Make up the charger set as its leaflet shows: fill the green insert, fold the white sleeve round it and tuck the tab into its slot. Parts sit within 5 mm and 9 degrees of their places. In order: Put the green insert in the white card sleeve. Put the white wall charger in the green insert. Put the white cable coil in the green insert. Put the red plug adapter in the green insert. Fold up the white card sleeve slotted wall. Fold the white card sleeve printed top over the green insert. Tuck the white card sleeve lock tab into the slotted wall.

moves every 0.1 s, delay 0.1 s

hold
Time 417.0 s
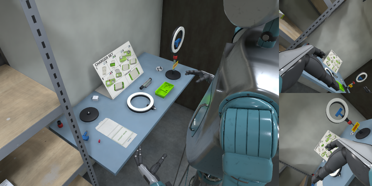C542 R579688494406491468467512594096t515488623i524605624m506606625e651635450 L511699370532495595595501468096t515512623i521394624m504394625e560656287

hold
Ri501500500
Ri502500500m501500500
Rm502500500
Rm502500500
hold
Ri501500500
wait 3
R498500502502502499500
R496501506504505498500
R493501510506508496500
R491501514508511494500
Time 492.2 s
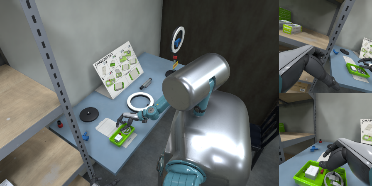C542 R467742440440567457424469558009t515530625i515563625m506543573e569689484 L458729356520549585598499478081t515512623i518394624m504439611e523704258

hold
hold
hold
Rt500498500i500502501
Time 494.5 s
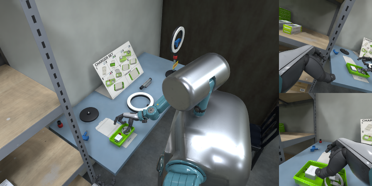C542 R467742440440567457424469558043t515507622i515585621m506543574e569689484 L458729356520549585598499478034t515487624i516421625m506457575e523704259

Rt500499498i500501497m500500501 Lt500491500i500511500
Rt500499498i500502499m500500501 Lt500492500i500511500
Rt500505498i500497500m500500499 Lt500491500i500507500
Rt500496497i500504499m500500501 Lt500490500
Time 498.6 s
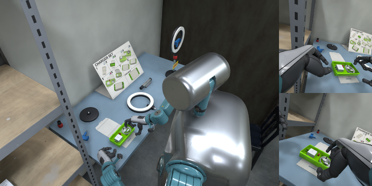C542 R484743435459590487421472554041t515508617i515585618m506543574e567689484 L460734399535555576591500458004t515467624i516439625m506456575e510718292

L503506557498508502500e466491539
L502506553498507502500e466488537
L501506544498505501500e477489535
L501504525499503500500e491494522
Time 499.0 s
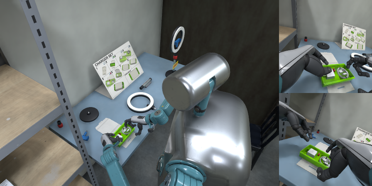C542 R484743435459590487421472554041t515508617i515585618m506543574e567689484 L462737423543558569585500448004t515467624i516439625m506456575e497716310

Le498498507
L500500499
hold
R499504500501501499500 L500503501
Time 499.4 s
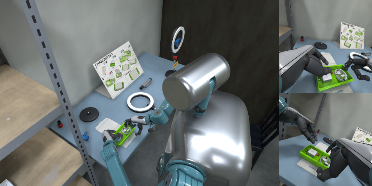C542 R484743434459590487421472554041t515508617i515585618m506543574e567689484 L462738427544558568584500446004t515467624i516439625m506456575e495714316

R496514498504502497500 L503512505
R494523496506502495500 L506521508
R493526496507502495500 L506523509
R494524497507502496500 L505520507
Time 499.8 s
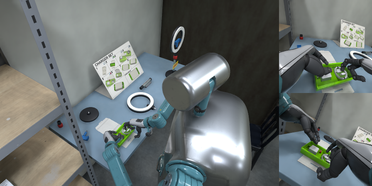C542 R482750434463593493421473555041t515508617i515585618m506543574e564693481 L464744429544558568584500446004t515467624i516439625m506456575e496714317

R497518498 L502517503
R499512500501501499500 L500513500
L500507500
hold
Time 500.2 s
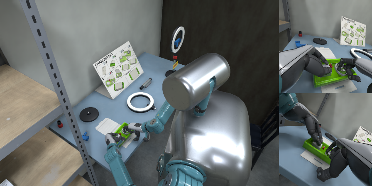C542 R481756433466594498421472555040t515509617i515585618m506543574e561698476 L465750430544558568584500446004t515467624i516439625m506456575e496714320

R499503500t500499500
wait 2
Lt499501500
Rt500498501
Rt501498501 L500501501t498501500
hold
Rt501498501
hold
Rt501498502
L500503500
L500506500
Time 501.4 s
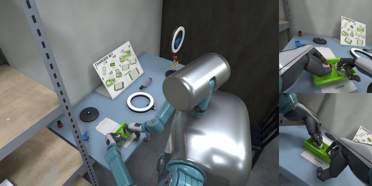C542 R481756433466594498421473555040t515509617i515585618m506543574e561698476 L465750430544558568584500446004t516467624i516439625m506456575e496714320

Rt501497501 L499508500t497501500
L500510500
L500510500t498497499i500502499m500500499
L501510500t498492498i500505499m500500497
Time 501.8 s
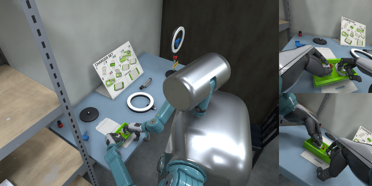C542 R481756433466594498421473555040t515509617i515585618m506543574e561698476 L464751431544557569584501446004t518468624i516441625m506456575e496714320

Lt498489497i500508498
Lt498489497i500508498m500500497
Rt501496500 Lt498495499i500504499m500500497
R498504502 L502510498t498501500i500500501m500500497
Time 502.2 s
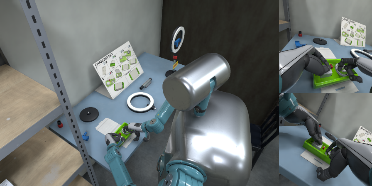C542 R481756433466594498421473555040t515509617i515585618m506543574e561698476 L464751431543557570584501447000t518459622i517447623m506456571e496714321

R495504503t501496500 L502512498t498503501i500497501m500500497
R494503504 L502513498t498505501i499496501m500500497
R494503504 Li498495501
R495500504t501500501e496498502 L502513498497500500500t497505502i499494502m500499500
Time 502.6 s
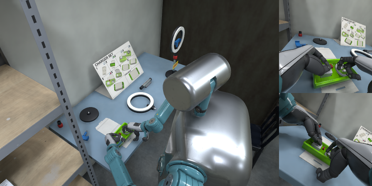C542 R480756434467594498421473555044t516506617i515585618m506543574e561697477 L464751431543557570585501447000t519460622i517447623m506456567e496714321

R497497503 L502514498t497505502m500500502
R497494502t500501500 Li498493502m500500503
R498493501t499502499 Lt496505501m500501503
R497494503498499500500
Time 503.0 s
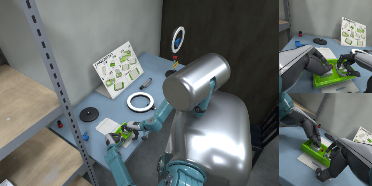C542 R479754435466594498421473555043t516506617i515585618m506543574e559696477 L464751431543557570585502447000t519461623i518448623m506456569e496714321

R496494504495499500500t499502500 Lt496505501m500500502
R495495505493499500500 L503514497
R494496505493498501500 L503515497t496504501i498493503
R493497506493498500500 Lt496503501i498494503
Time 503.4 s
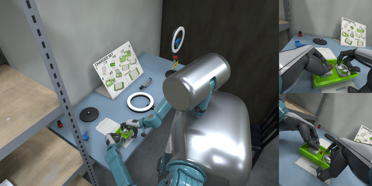C542 R478752436466594491420476555041t515508617i515585618m506543574e560694480 L464751431543557570585502447000t519462623i517448622m506456572e496714321

R493497506492499500500 Lm500500499
R493498506494499500500 Lt496503501i498493502
R493499505497499499500 Lt496503501
R492500505497500496500 Lt496504501i498492502
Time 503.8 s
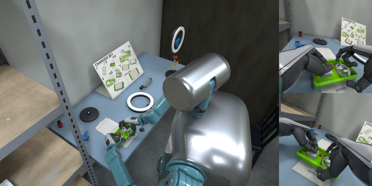C542 R475751438466592482419481556041t515508617i515585618m506543574e561691482 L464751431543557570585502447000t519462623i517448623m506456571e496714321

R492501505496500494500 Lm500500501
R495502504496500495500
hold
Lm500500501
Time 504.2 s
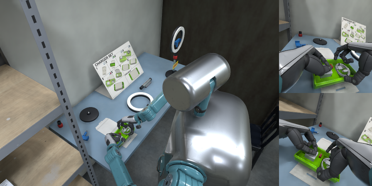C542 R473751439472593477418489556041t515508617i515585618m506543574e559689483 L464751431543557570585502447000t519462623i517448622m506456572e496714321

hold
Lt496504501
hold
R499501501
hold
R498502501 Lm500500499
Rt499500499
R499501501
hold
R502500499502500501500t499500500 Lt496503501
R512498492509501505500
R521498485515501510500e508516489
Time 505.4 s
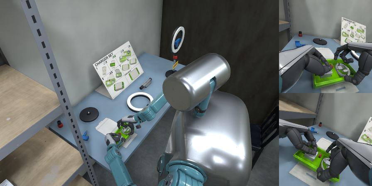C542 R473751439472593478418488556041t515508616i515585618m506543574e559689483 L464751431543557570585502447000t520462623i517448622m506456572e496714321

R522504483519502512500e507523482
R517512486517503511500e505525479 Lt496504501
R509516492511502507500t501500500
R501514498
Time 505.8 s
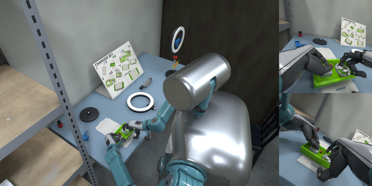C542 R481752434458591501423464553041t514508616i515585618m506543574e562697477 L464751431543557570585502447000t520462623i517448622m506456572e496714321

R496508502
R494504505500500500500t500500501 Lm500500501
R494503505
R495503504
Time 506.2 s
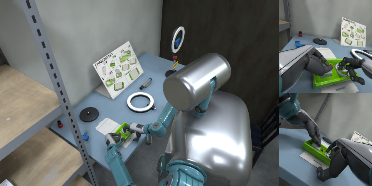C542 R481755434455589505425459552040t516509616i515585618m506543574e562699475 L464751431543557570585502447000t519462623i517447622m506456572e496714321

R496503504t499498501
R496503505
hold
hold
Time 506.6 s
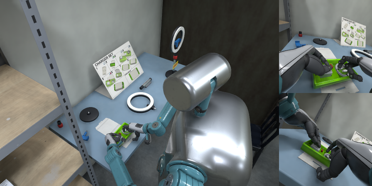C542 R480755434456590505424460552042t516508617i515585618m506543574e562699475 L464751431543557570585502447000t520462623i517447622m506456573e496714321

R496504504t498501501
R495504504
R495504505
Rt498502500
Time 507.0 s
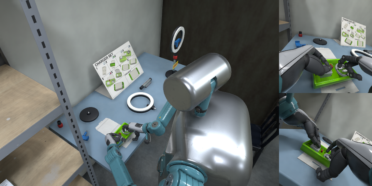C542 R480754435456590504424460552043t516507617i515585618m506543574e562699475 L464751431542557570585502447000t519462623i517447622m506456573e496714321

Lm500500499
Rt497503500
R496504504
R496503504t497504500
R496502504
R496501504t497504499
R496499504
R497497504t497505499
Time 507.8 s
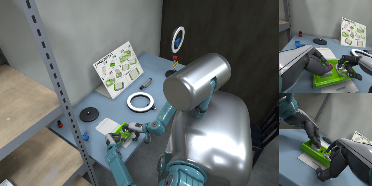C542 R479754435456590504424461552043t515507618i515585618m506543574e562699475 L464751431543557570585502447000t520462623i517447622m506456572e496714321

R497496504
Lt496503501
Rt498505498
hold
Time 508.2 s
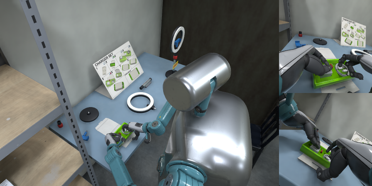C542 R480753435456590505424460552042t515507618i515585618m506543574e562699476 L464751431543557570585502447000t520462623i517447622m506456572e496714321

Rt498505498
Lt496504501
hold
hold
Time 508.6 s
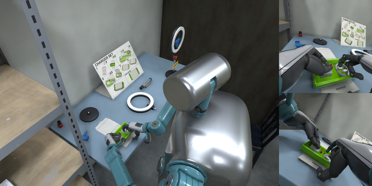C542 R480753434456590505424460552041t515508617i515585618m506543574e562699476 L464751431543557570585502447000t520462623i517447622m506456572e496714321

R496498505 Lm500500501
R495496505500500500500
R493495507497499498500 Li498493503
R492496508493498497500
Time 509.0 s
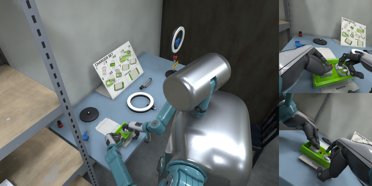C542 R479752435457590504424461552041t515508617i515585618m506543574e562698476 L464751431543557570585502447000t520462623i517447622m506456573e496714321

R490497509490498496500
R490498509489498495500 Lt496504501
R489499510489498495500
R489501510490499496500
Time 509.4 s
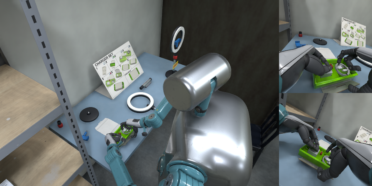C542 R477751436463592489420475554040t514509616i515585618m506543574e562693480 L464751431542557570585502447000t519463623i517447623m506456573e496714321

R489501509494500497500t500503500e495490507
R490502508497500497500
R491504507497500496500
R492505506496500495500t500501501
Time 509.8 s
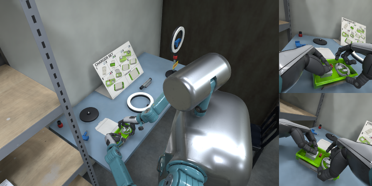C542 R474750439469593480418484555038t515511616i515585618m506543574e560689483 L464751431543557570585502447000t519463623i517447623m506456573e496714321

R495505504497500496500t500499501
Rt499499502
Rt499500502
hold
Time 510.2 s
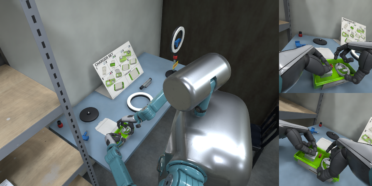C542 R473750439473593477418490556040t515509616i515585618m506543574e558687484 L464751431543557570585502447000t519463623i517447623m506456573e496714321

R498503501500500500500t499502498i500497496
R496496504497499498500t500505492i500495492
R490488509495499495500
R477491521497499490500t501504493i501496494
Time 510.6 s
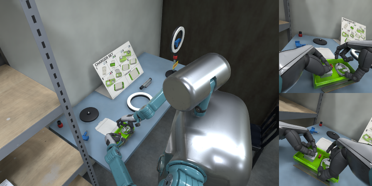C542 R472749440475593474417493556034t515513612i515580612m506543574e558686485 L464751431543557570585502447000t519463624i517447623m506456573e496714321

R465502532501499486500t500501501i500499500
R457508538502499484500t500507499i501493497m500500498
R456508539502499484500t500502499i500499500m500500499e454488490
R457509537502499485500t501506497i501495498m500500498e453490485
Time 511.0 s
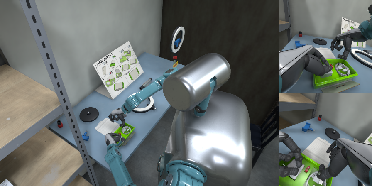C542 R458750453495597474417510554027t515518609i516575608m506544573e547681485 L464751431543557570585502447000t519463624i517447623m506456573e496714321

R459511533502499487500t501498498i500503500m500500501e454495478
R463516526501500491500e459501473
R469518520500500495500
R482520511
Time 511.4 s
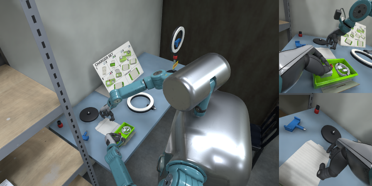C542 R443755466511596475419523554028t516517607i516577608m506543574e527678476 L464751431543557570585502447000t519463624i517447623m506456573e496714321

R494518504
R502513500
R504506499
R506503497
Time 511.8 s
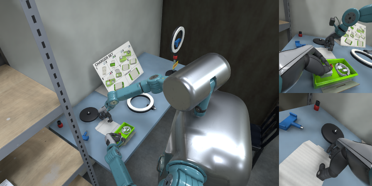C542 R440760467512596476419524553029t516517607i516578608m506544574e522681470 L464751431543557570585502447000t519463624i517447623m506456573e496714321

R507503497
R505502498i500498500
R503502499
R502501499i500494499
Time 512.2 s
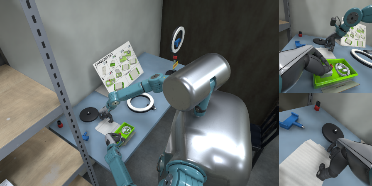C542 R441759466511596476419523554031t516517607i516582608m506544574e524681472 L464751431543557570585502447000t519463624i517447623m506456573e496714321

R502499499499500499500
R502498500i500492499
R502496499i501492498 L503515497
R503489498i501491498
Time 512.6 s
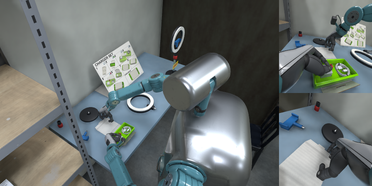C542 R442758466512596475419524553031t516517607i515581608m506544574e524681472 L464751431543557570585502447000t519463624i517448623m506456573e496714321

R505481497i501491498
R508476494i501490498
R511474492e510486515
R514476490i501490498
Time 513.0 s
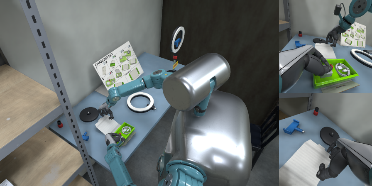C542 R443749465511596476419523554030t516517607i516579607m506544574e527677476 L464751431543557570585502447000t519463624i517448623m506456573e496714321

R515480489
R511489492
Ri500496501
R502503498i500499502
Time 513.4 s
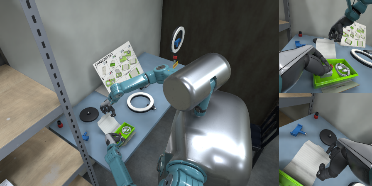C542 R447740463511596476419523554026t516517607i517572605m506544574e531673481 L464751431543557570585502447000t519463624i517448623m506456573e496714321

Ri499500502
Ri499501502
Ri499501502
Ri499501502
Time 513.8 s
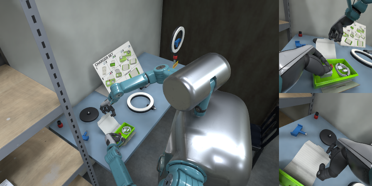C542 R447740463511596476419523554028t516517607i516574607m506544574e531673481 L464751431543557570585502447000t519463624i517448623m506456573e496714321

Ri499501501
hold
hold
Ri500499500
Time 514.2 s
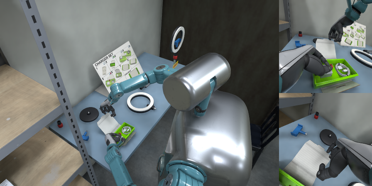C542 R447740462511596476419523553029t516517607i516578608m506544574e531673481 L464751431543557570585502447000t519463624i517448623m506456573e496714321

Rt499498501i499500501
R500500503498501500500t499493509i499507510
R497495510496503501500t499490514i498514518
R501495519489505506500t496484515i500517515
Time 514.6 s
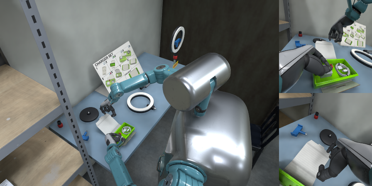C542 R447740463511596474419524554036t516512612i515583615m506544574e531673482 L464751431543557570585502447000t519463624i517448623m506456573e496714321

R510499524480506511500t500483509i501513506
R516510524475507514500t502483503i501512499
R515520520475508515500i501507498
R510528512479507513500t500494499
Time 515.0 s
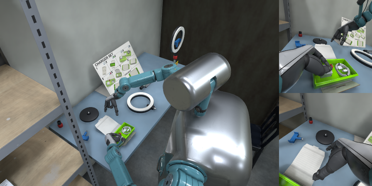C542 R451741471493585448420527554067t516491624i515602625m506544574e542674487 L464751431543557570585502447000t519463624i517448623m506456573e496714321

R504532505484506510500
R500528497490504506500
R498521492495502503500
R501512488497501501500
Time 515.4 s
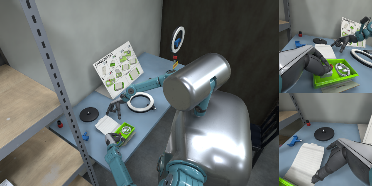C542 R452751471479571433420527554072t515488623i515606624m506544574e549683484 L464751431543557570585502447000t519463624i517448623m506456573e496714321

R509506486498501501500e509498504
R516501484497501503500
R521498484496501505500
R524499483494501505500
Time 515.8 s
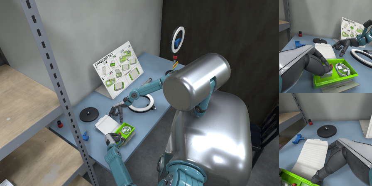C542 R457753465475568431420527554072t515488623i515606624m506544574e552684485 L464751431543557570585502447000t519463624i517448623m506456573e496714321

R525500485492500505500
R525501487491498505500
R525502488491496505500
R523503490491495506500
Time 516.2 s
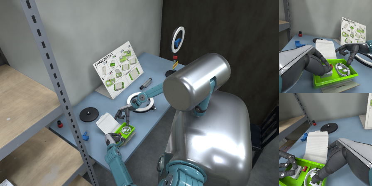C542 R467752458471558424418526551072t515488623i515606624m506544574e564685486 L464751431543557570585502447000t519463624i517448623m506456573e496714321

R520504491491496507500
R518504492492497508500
R515505491493498509500
R512507492496500510500
